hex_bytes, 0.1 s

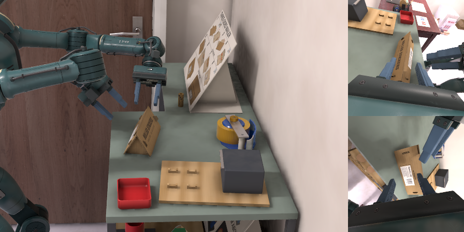R -165 815 1672, 71 70 -11, 69 -72 -12, 58. L -70 793 1700, -11 61 -78, -99 -1 13, 53. Base. Camera 904, 1 45 90, 100 -3 0

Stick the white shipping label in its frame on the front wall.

80080080080080080050A8077FF7428247BA7D974B800800800
